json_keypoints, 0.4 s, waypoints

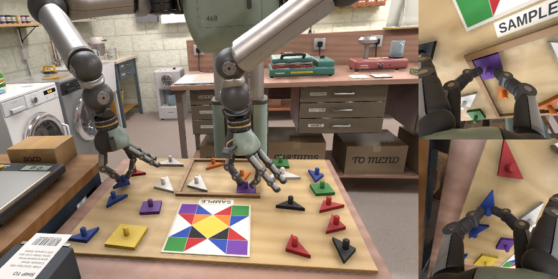R 432 -289 848, -6 9 -99, -53 84 10, 9, tips 0 -15 146, 23 101 131, 0 12 147, -23 100 131. L 424 63 839, 3 9 -100, -37 -92 -10, 18, tips 0 18 145, 23 -95 135, 0 -17 147, -23 -95 135. Base. Camera 1147 122 1243, -91 -19 -36, -18 98 -6
{"right": {"points": [438.4, -299.2, 967.8, 439.5, -301.0, 847.0, 423.8, -276.3, 850.0], "thumb": [0.0, -14.9, 145.5], "index": [23.0, 100.5, 131.1], "middle": [0.0, 12.3, 147.2], "ring": [-23.0, 100.5, 131.1]}, "left": {"points": [420.5, 52.2, 958.1, 417.4, 45.8, 836.8, 431.5, 80.9, 840.5], "thumb": [0.0, 18.4, 145.0], "index": [23.0, -95.4, 135.4], "middle": [0.0, -17.2, 147.1], "ring": [-23.0, -95.4, 135.4]}, "base": [0.0, 0.0, 0.000]}

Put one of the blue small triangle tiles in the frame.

{"right": {"points": [438.2, -269.7, 996.2, 436.6, -267.2, 875.8, 424.4, -251.5, 878.0], "thumb": [0.0, -10.9, 143.5], "index": [23.0, 98.4, 132.0], "middle": [0.0, 6.3, 145.2], "ring": [-23.0, 98.4, 132.0]}, "left": {"points": [417.9, 53.3, 982.9, 413.9, 44.9, 861.3, 429.1, 84.7, 865.6], "thumb": [0.0, 20.6, 145.0], "index": [23.0, -101.9, 129.4], "middle": [0.0, -19.5, 146.3], "ring": [-23.0, -101.9, 129.4]}, "base": [0.2, -0.1, 0.000]}
